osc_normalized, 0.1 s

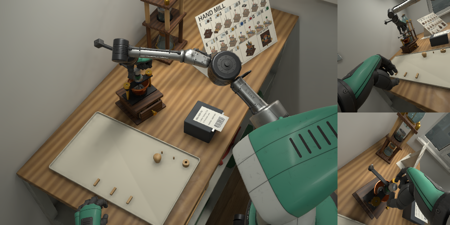R 616 -429 1047, 2 -1 -100, -24 -97 0, 19, tips 17 23 107, 17 71 107, 6 43 71, -10 40 62, -21 40 56. L 564 85 968, 1 -55 -83, -41 76 -51, 16, tips 15 -32 124, 21 -62 125, 4 -62 125, -13 -63 122, -28 -65 109. Base. Camera 256 473 2004, 16 -61 -78, -97 -25 -1

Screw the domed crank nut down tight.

[0.000, 0.000, 0.013, -0.004, 0.013, 0.167, 0.60, 0.000, 0.000, 0.000, 0.000, 0.000, 0.000, 0.000, 0.000, 0.000, 0.000, 0.000, 0.000, -0.004, 0.001, 0.006, 0.000, 0.000, 0.000, 0.000, 0.000, 0.000, 0.67, 0.000, 0.000, 0.000, 0.000, 0.000, 0.000, 0.000, 0.000, 0.000, 0.000, 0.000, 0.000, 0.000, 0.000, 0.000, 0.000, 0.000, 0.000]
